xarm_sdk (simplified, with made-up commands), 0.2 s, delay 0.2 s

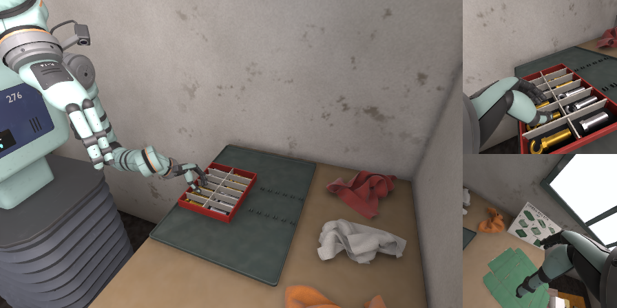R 437 -98 1251, 0 0 -100, 89 -45 0, 81, tips 13 -10 103, 18 89 104, 3 90 105. L 388 267 864, 50 -1 -87, -2 -100 0, 24, tips 13 -22 105, 20 -57 105, 5 -59 105. Camera 734 -326 1439, -30 77 -56, 94 34 -4
right.set_servo_cartesian([436.6, -98.3, 1251.0, 179.9, 0.0, 63.1])
right.set_gripper_position(850)
right.move_thumb(12.6, -10.3, 103.3)
right.move_index(17.8, 89.0, 104.3)
right.move_middle(3.4, 89.6, 105.3)
left.set_servo_cartesian([387.7, 267.5, 863.7, -179.7, -29.9, -1.5])
left.set_gripper_position(250)
left.move_thumb(12.9, -21.6, 104.9)
left.move_index(20.0, -57.1, 105.4)
left.move_middle(5.3, -58.5, 105.4)

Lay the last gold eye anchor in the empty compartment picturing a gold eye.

right.set_servo_cartesian([436.3, -98.4, 1251.1, 179.9, 0.1, 63.1])
left.set_servo_cartesian([387.6, 267.4, 871.3, -179.6, -29.9, -1.5])
left.set_gripper_position(242)
left.move_thumb(12.8, -22.0, 104.9)
left.move_index(20.0, -57.2, 105.4)
left.move_middle(5.2, -57.6, 105.4)
